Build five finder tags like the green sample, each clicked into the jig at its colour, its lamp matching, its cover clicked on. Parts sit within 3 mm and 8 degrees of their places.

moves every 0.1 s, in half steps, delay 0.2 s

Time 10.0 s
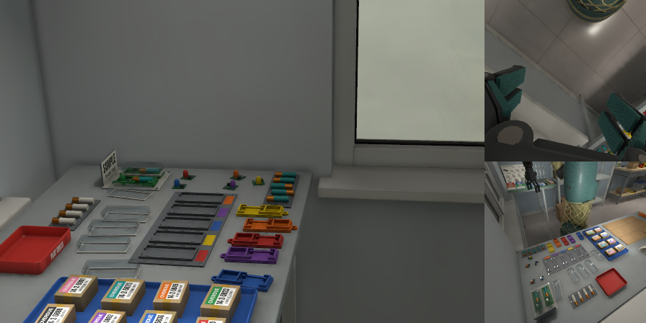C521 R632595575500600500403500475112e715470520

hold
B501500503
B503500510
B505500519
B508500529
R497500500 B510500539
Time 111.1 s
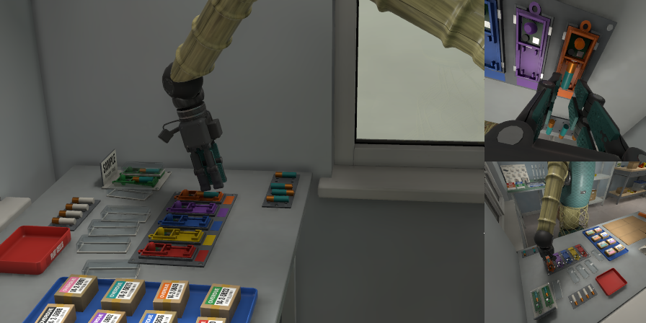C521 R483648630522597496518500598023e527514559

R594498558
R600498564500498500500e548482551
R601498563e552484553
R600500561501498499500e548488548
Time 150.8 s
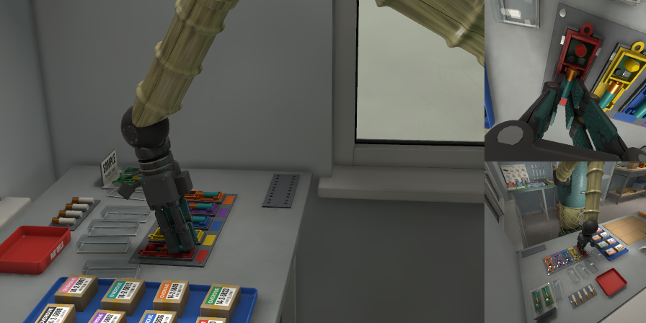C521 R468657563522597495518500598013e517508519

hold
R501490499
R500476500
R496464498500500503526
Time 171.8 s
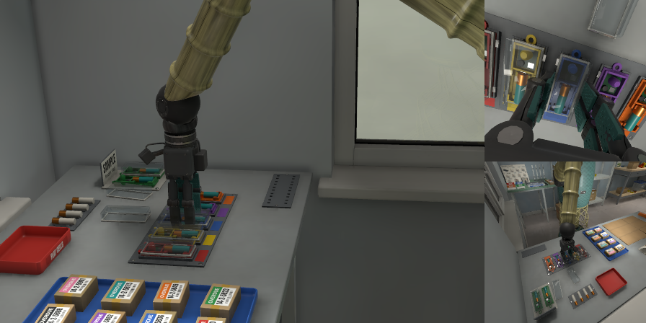C521 R468657597500600501517499599050e524507543

R500490500
R500478500
R494464502
R484454506
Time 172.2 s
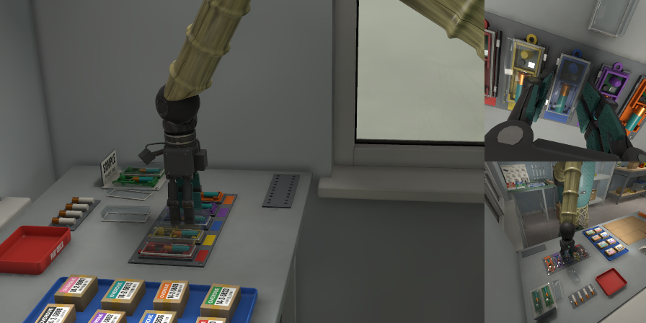C521 R468655597501600500517500598049e525506542

R459462515
R429482526
R407498534e468558518
R396502539
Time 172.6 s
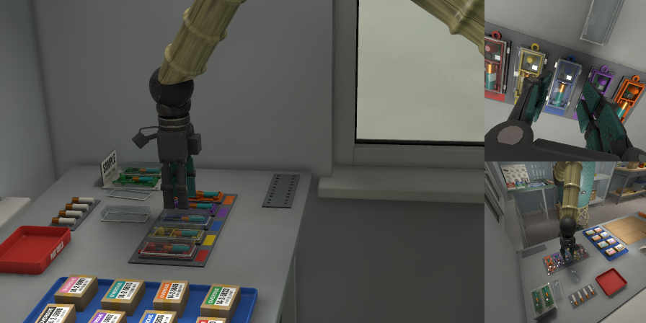C521 R462647599500600500517499598049e524507541

R403508535
R419520529
R444528521
R471528512
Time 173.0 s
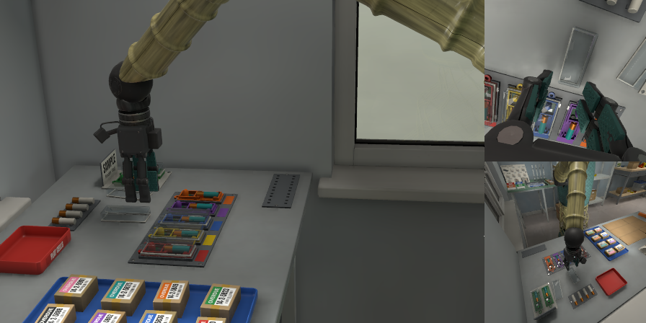C521 R439649608502600500517500598049e516524546

R491520505
R500508500
hold
hold
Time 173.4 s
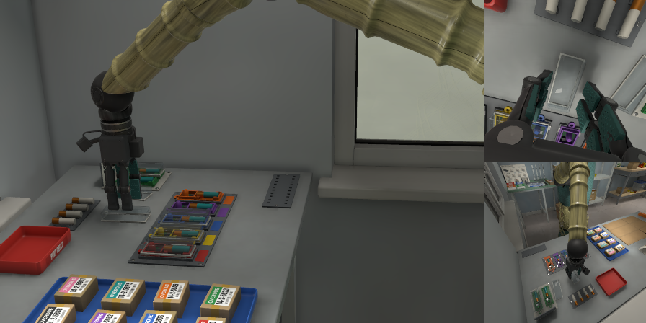C521 R435654610501600500517499598049e514530547

hold
R499506499
R499512499499498501500
R501518499
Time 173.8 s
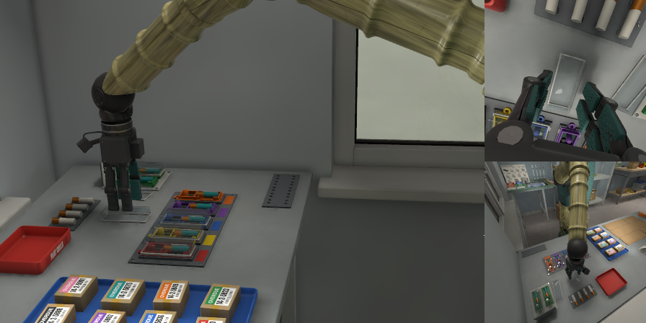C521 R435654610501600501517499598049e514530547

R501520499500498500500
R500516497
R499512499
hold
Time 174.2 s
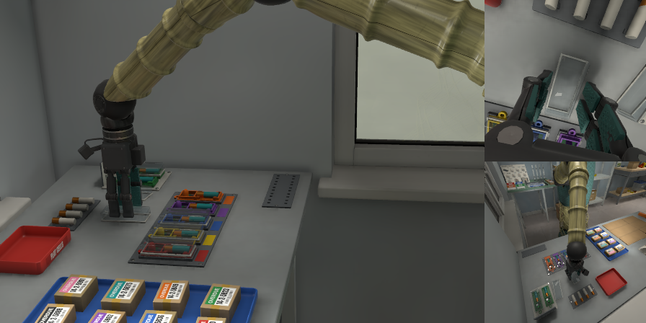C521 R435658609501600500516500599049e513532548

R500502500500500500480
hold
hold
hold
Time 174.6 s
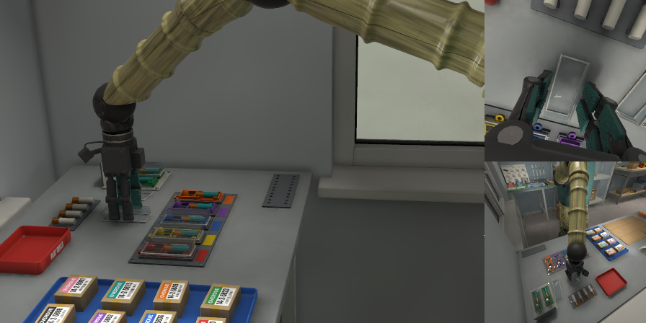C521 R435659609501600500516500599042e513533548

R501496499
R501482499
R500466500
R503446500
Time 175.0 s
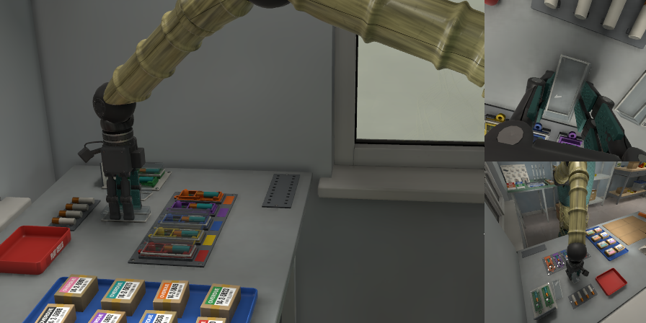C521 R435657609500600500516500599042e513532548

R508434500
R530448503
R555470505
R583490509500502500500
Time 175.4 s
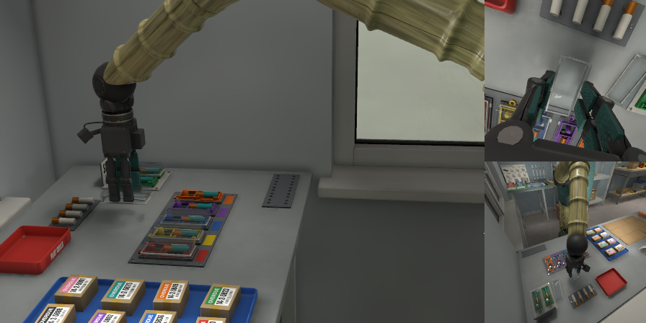C521 R438646610500600500516500599042e517523546

R604496512e545434514
R610500512e547438520
R603504510499502499500e540452518
R579522507e526476517
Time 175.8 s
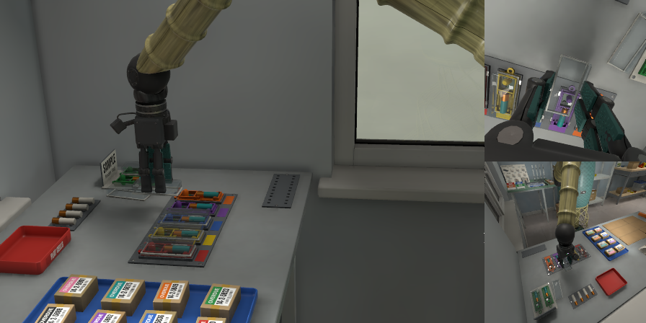C521 R458645612499600500517500599042e526509549

R552538504e510500518
R525536504e498512513
R508526500501500499500e493514507
R500512497
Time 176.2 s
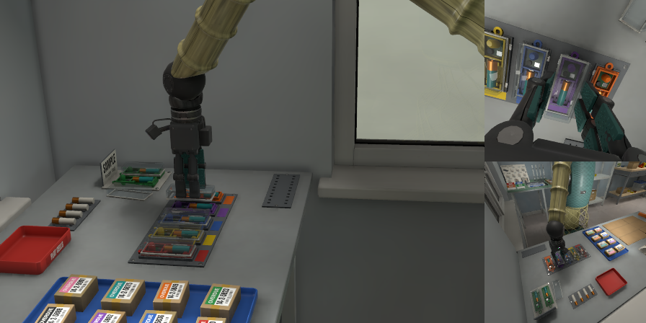C521 R471652613500600500518500598042e529507553

hold
hold
hold
R500502500
R499506499
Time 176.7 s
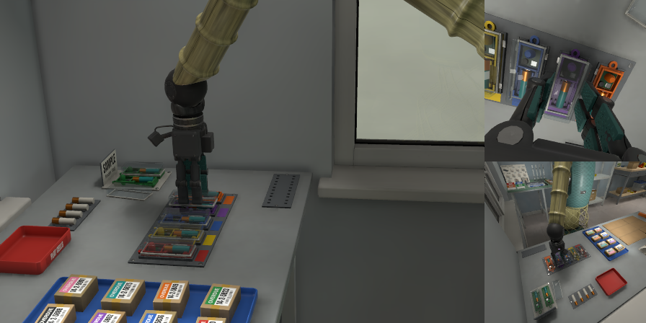C521 R471653613500600500518500598042e528508553

R497510500
R499510501
R500510500
R501510499
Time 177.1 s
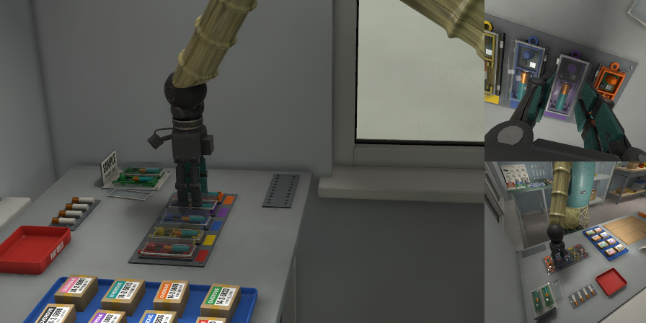C521 R471655613500600500518500598042e528509553

R500510500
R500510500
R500516500
R500520500
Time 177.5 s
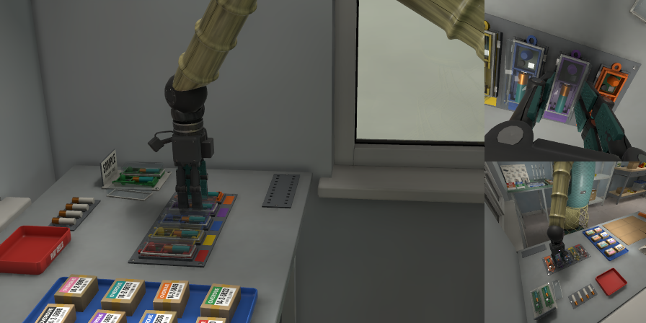C521 R471656613500600500518500598042e527510554

R500526500
R500528500
R500530500
R499504501
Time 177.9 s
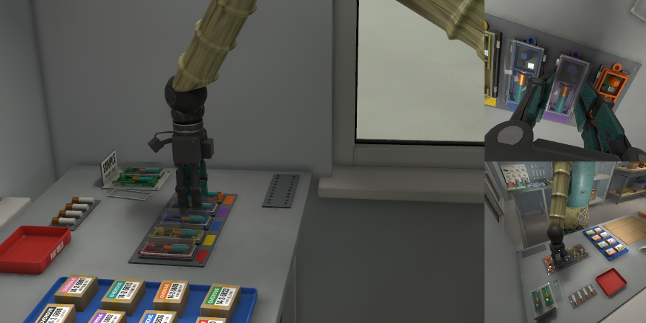C521 R471656613500600500518500598042e527511554

hold
hold
hold
hold
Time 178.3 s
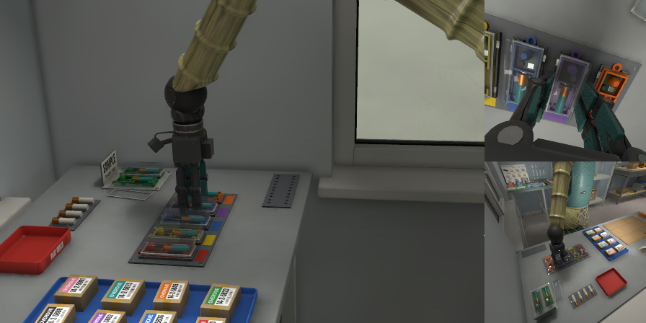C521 R471656613500600500518500598042e527510553

hold
R500500500
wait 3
R500500500500500500510
R500500500500500500507
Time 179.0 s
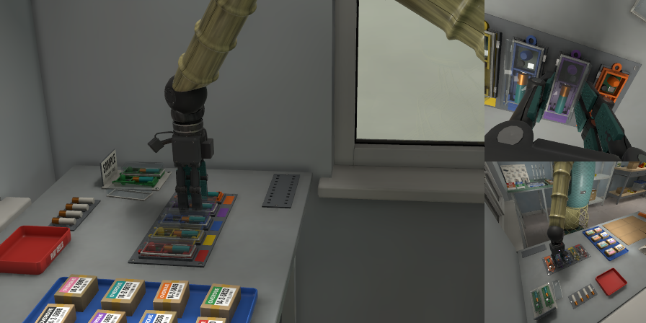C521 R471656613500600500518500598042e527510553

hold
hold
hold
R500488500
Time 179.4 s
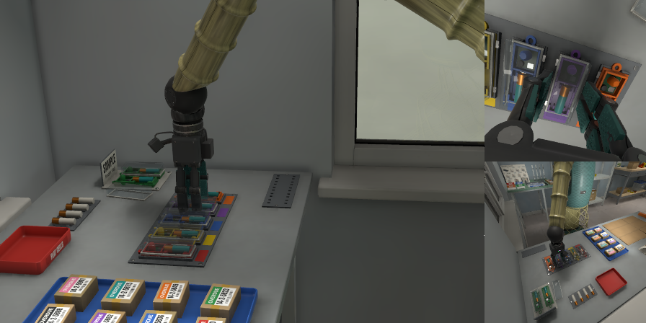C521 R471656613500600500518500598049e527510553

R500472500
R491458505
R478452514500502500500
R450464534500506500500
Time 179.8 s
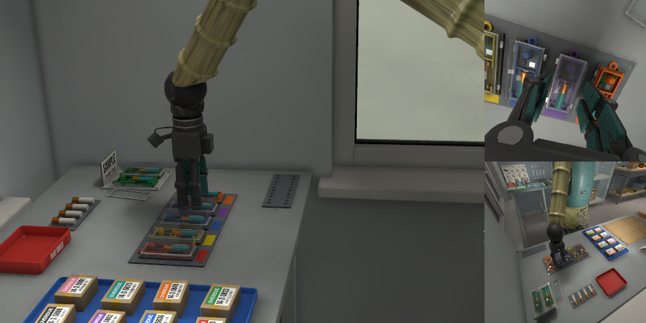C521 R470651614500600500518500598049e528508552

R423486552500510500500
R408502566500514500500
R402504571500514500500
R401508569500512500500
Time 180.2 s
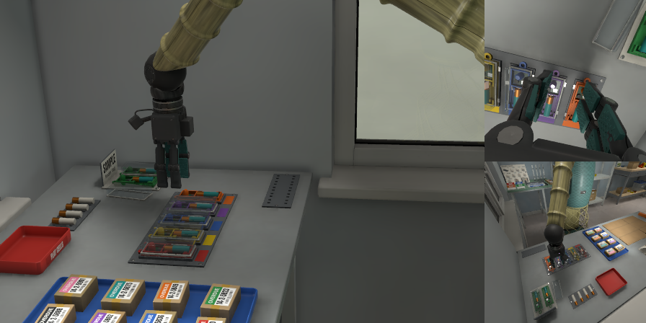C521 R455647624501600500525500597049e523518554

R408520566501512501500
R426526552501510501500
R448518538500506503500
R470508521501504504500
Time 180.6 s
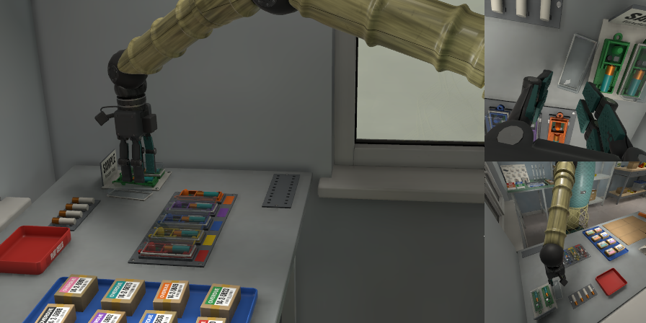C521 R434650639502600500533500594049e516544563

hold
hold
hold
hold
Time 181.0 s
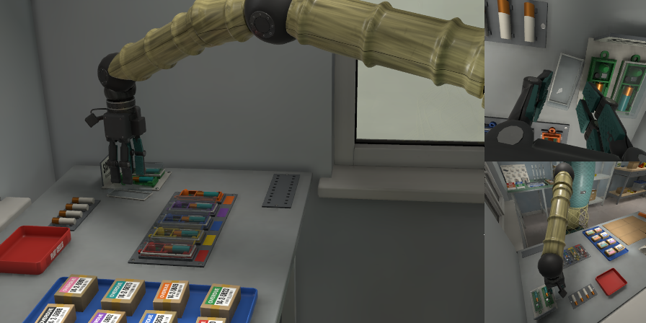C521 R432651641500600500535500594049e516551566

R501506499
R503512495
R505518493
R506522495
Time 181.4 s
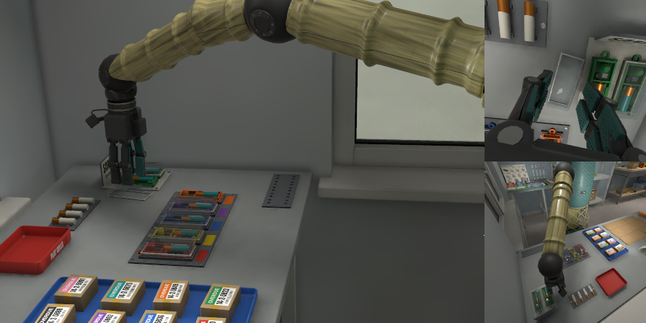C521 R433652641500600500535500594049e516551565

R504524499
R500520500
R500514500
R501510499
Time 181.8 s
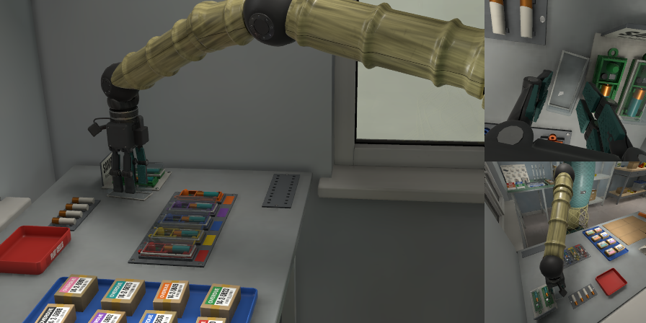C521 R433658640500600500535500594049e516553565

hold
R501500499500500500480
hold
hold
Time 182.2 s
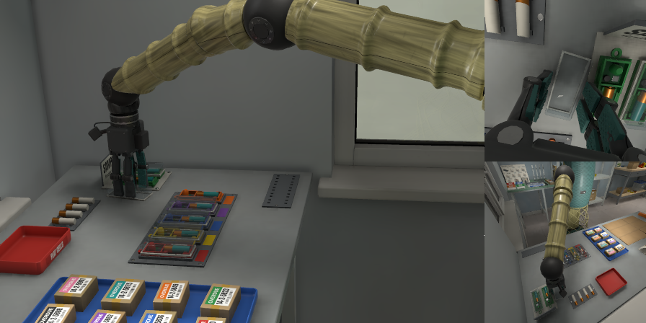C521 R433659640500600500535500594045e515553566

hold
R499496499
R499482499
R501462499
R504438499
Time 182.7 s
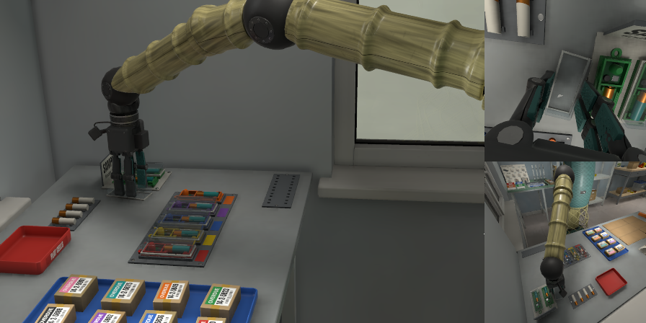C521 R433657640500600500535500594042e515552565

R513428496500498500500
R539446489500494497500e520422490
R569472481500492497500
R596490476500490500500
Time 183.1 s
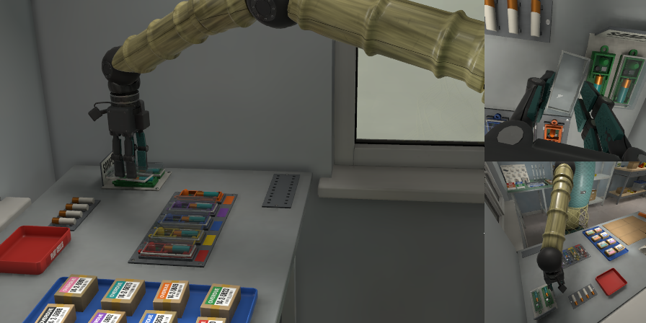C521 R439645639500600500532499595042e518539563

R615494470500486500500
R621498467499486499500
R615504470499486499500
R592524477500490497500
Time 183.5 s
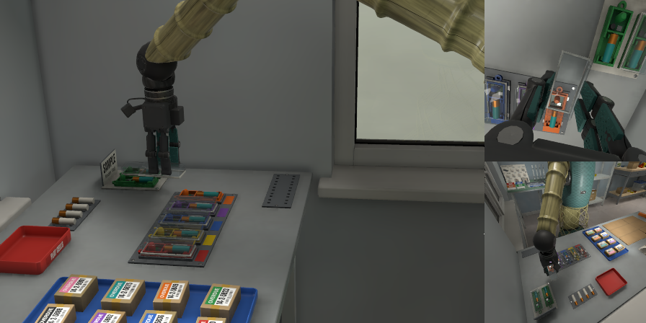C521 R464644632499600500522500597042e527516560

R563540484500494497500
R530540492
R509530498499498499500
R501514499
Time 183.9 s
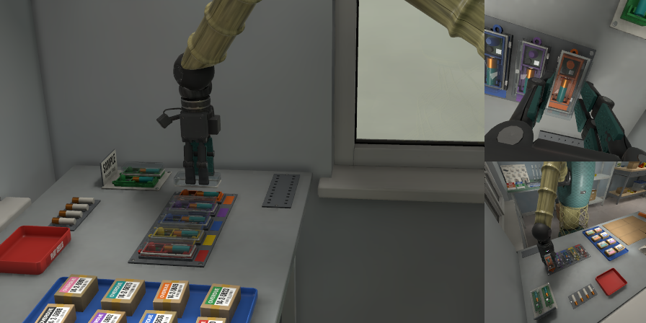C521 R475652629500600500518500598042e531510561

hold
hold
R500500500
hold
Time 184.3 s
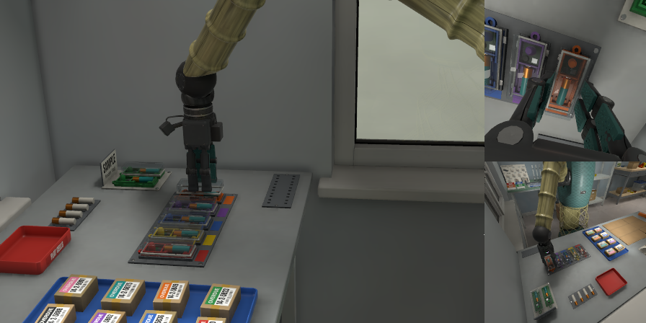C521 R475653629500600500518500598042e531512562

hold
R499500499
R499504499
R497510500501500501500
R499512501
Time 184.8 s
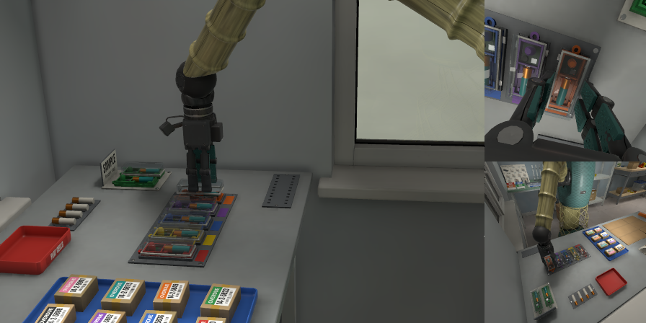C521 R475653629500600500518500598042e531512562

R500510500
R500510500
R500514500
R500512500
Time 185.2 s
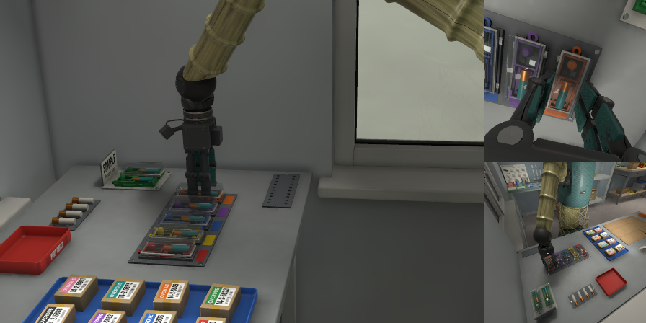C521 R475655629500600500518500598042e530514563

R500514500
R500518500
R500524500
R500528500e498514510
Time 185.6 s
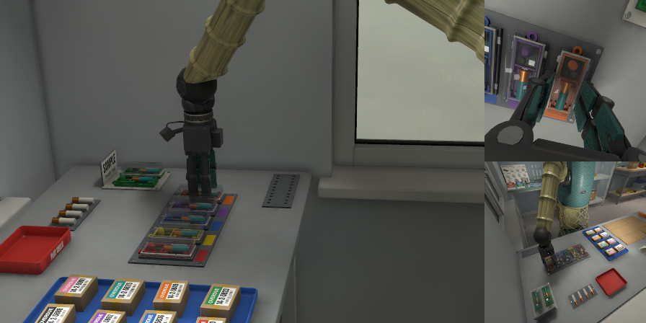C521 R475656629500600500518500598042e530514563

R500530500e497516511
R499504501e499500499
hold
hold
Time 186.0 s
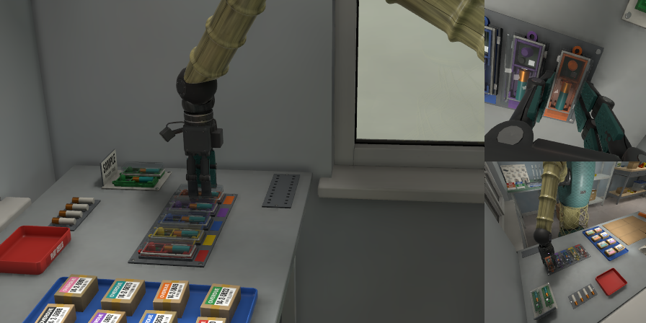C521 R475656629500600501518499598042e530514563

hold
hold
hold
R500500500
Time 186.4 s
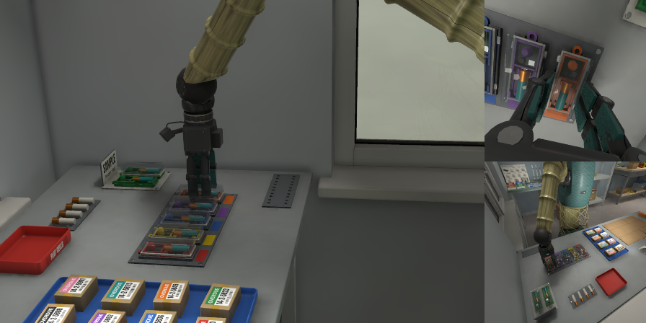C521 R475656629500600501518500598042e530514563

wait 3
R500500500500500500510
R500500500500500500507
hold
hold
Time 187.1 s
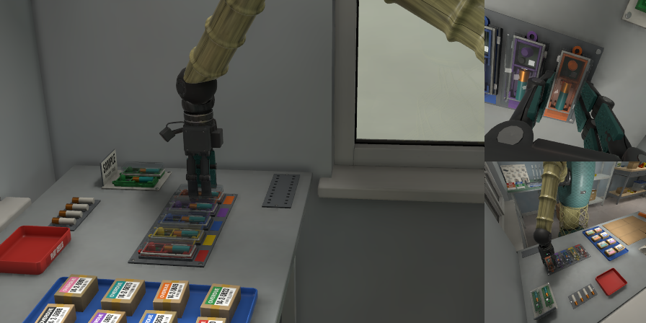C521 R475656629500600500518500598050e530514563

R499498499
R499486499
R501472499
R508454491
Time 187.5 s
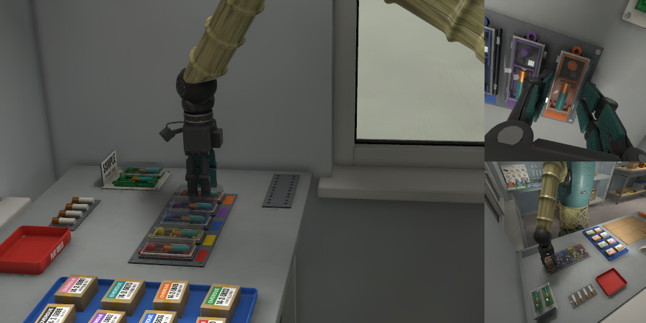C521 R475655629500600500518500598049e530513562

R517442480
R532440458
R550444439499500499540
R561444427499500499540
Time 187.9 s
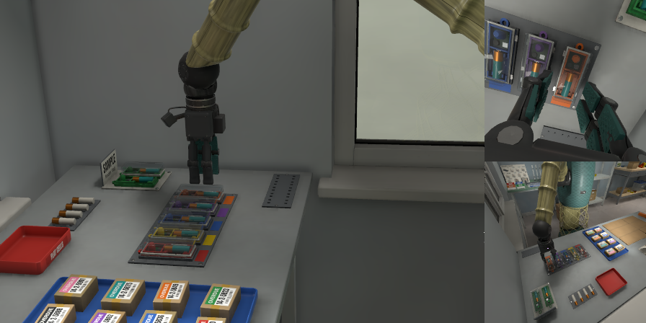C521 R479644624499600501518500598049e535503557

R564444422499500499540e546420446
R563444423500500497540e547424445
R559448428500500497524e546432443
R546460446e535452455
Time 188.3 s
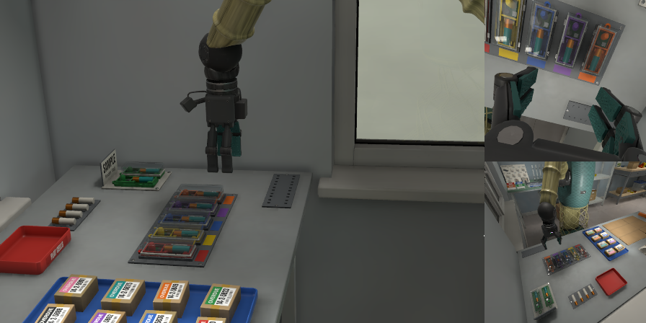C521 R492632608500600501517499598102e544485545

R529474466
R512488484
hold
hold
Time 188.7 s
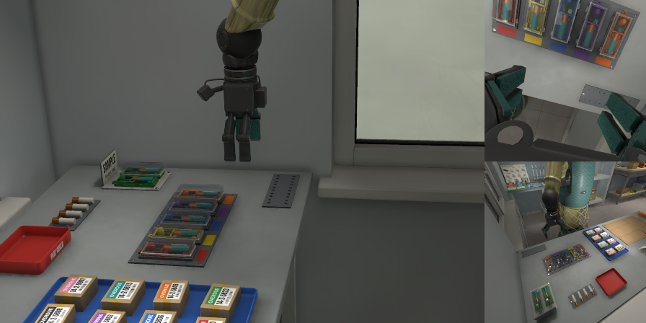C521 R499626600500600501518499598112e550477538

R500500500
hold
hold
hold
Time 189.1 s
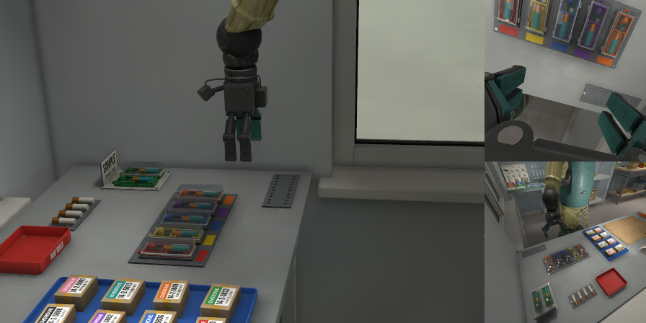C521 R499626600500600500518500598112e550478538

hold
hold
hold
hold
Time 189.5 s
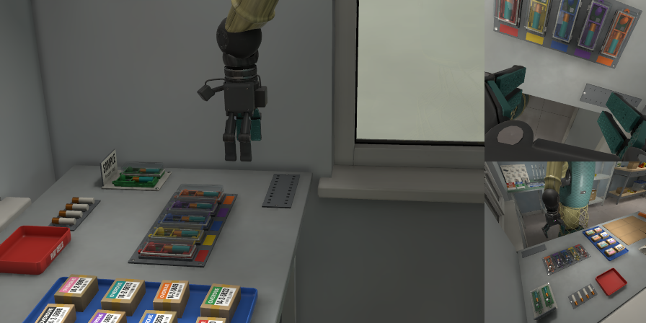C521 R499626600500600500518500598112e550478538

hold
hold
hold
hold
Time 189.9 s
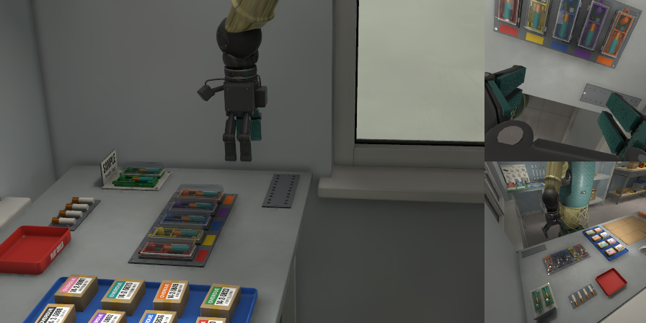C521 R499626600500600500518500598112e550478538

done
